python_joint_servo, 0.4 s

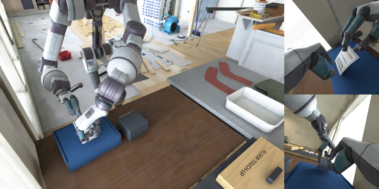R joints 4 25 11 116 5 -14 34, 658 -416 151, 81 6 -58, 58 -20 79, 7, tips 22 38 153, 24 77 155, 9 54 93. L joints 91 -20 -81 28 96 -56 -49, 760 -408 119, 0 1 -100, -4 100 1, 11, tips 22 -35 153, 23 -80 155, 8 -54 93. Torso joints 508. Base. Camera 1277 -516 736, -64 47 -61, 58 82 3
right.servo_j([0.076, 0.439, 0.200, 2.021, 0.079, -0.237, 0.597])
right.gripper.move(0.007)
right.move_thumb(0.022, 0.038, 0.153)
right.move_index(0.024, 0.077, 0.155)
right.move_middle(0.009, 0.054, 0.093)
left.servo_j([1.597, -0.354, -1.414, 0.495, 1.678, -0.976, -0.856])
left.gripper.move(0.011)
left.move_thumb(0.022, -0.035, 0.153)
left.move_index(0.023, -0.080, 0.155)
left.move_middle(0.008, -0.054, 0.093)
torso.move(0.508)
base.move(0.000, 0.000, 0.000)

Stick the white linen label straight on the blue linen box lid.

right.servo_j([0.073, 0.443, 0.196, 2.007, 0.087, -0.215, 0.601])
right.gripper.move(0.006)
right.move_thumb(0.022, 0.039, 0.153)
right.move_index(0.023, 0.076, 0.154)
left.servo_j([1.597, -0.354, -1.414, 0.494, 1.678, -0.976, -0.856])
left.gripper.move(0.012)
left.move_thumb(0.021, -0.035, 0.153)
